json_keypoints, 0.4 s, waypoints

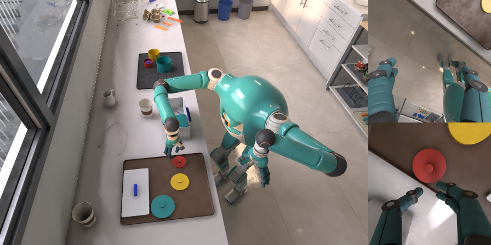R 511 -68 882, -1 1 -100, 99 14 -1, 26, tips 0 -22 146, 12 21 146, -12 21 147. L 362 325 1064, 0 0 -100, 0 -100 0, 126, tips 0 75 145, 12 -74 147, -12 -74 147. Base. Camera 940 595 2025, -40 -53 -75, -80 60 0
{"right": {"points": [511.8, -68.7, 1002.1, 488.3, -71.0, 882.2, 533.7, -64.5, 882.0], "thumb": [0.0, -21.8, 145.8], "index": [11.5, 21.3, 146.1], "middle": [-11.5, 21.0, 146.7]}, "left": {"points": [361.8, 325.0, 1184.3, 362.0, 251.9, 1064.3, 361.8, 398.0, 1064.2], "thumb": [0.0, 75.1, 145.4], "index": [11.5, -74.1, 146.5], "middle": [-11.5, -74.1, 146.5]}, "base": [0.0, 0.0, 0.000]}

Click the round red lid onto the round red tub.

{"right": {"points": [506.2, -29.8, 990.6, 482.6, -32.1, 870.8, 528.2, -25.6, 870.5], "thumb": [0.0, -21.7, 145.9], "index": [11.5, 21.4, 146.1], "middle": [-11.5, 21.5, 146.9]}, "left": {"points": [361.9, 325.1, 1184.2, 362.1, 252.0, 1064.3, 361.9, 398.1, 1064.2]}, "base": [-0.1, -0.2, 0.000]}
